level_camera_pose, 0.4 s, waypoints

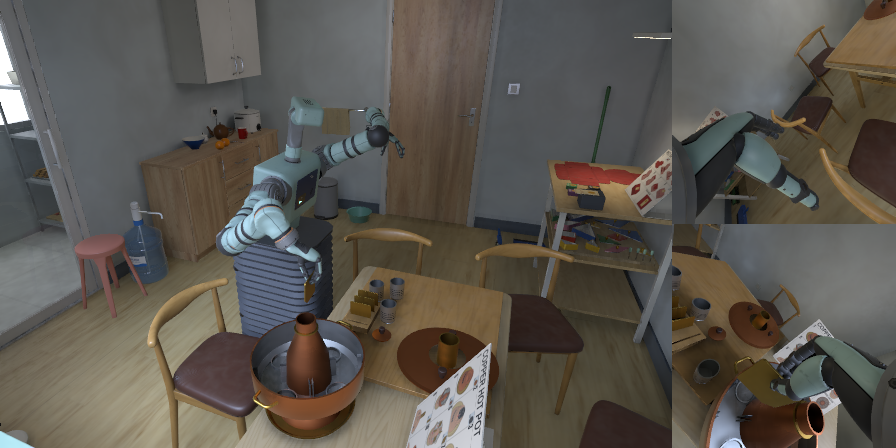R -77 589 940, 0 100 1, 96 0 -26, 0, tips 13 34 104, 17 44 105, 4 44 105. L 260 531 1947, 0 100 0, -88 0 47, 81, tips 13 10 103, 18 -89 104, 3 -90 105. Base. Camera 1658, -1 42 91, 100 1 0
R481647485500600501596500474000t500500500i500500500m500500500 L565633737500600500412500547081t500500500i500500500m500500500 B500500500

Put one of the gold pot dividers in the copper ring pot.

R470638470500600500573500432000t502512495i500492496m500495497
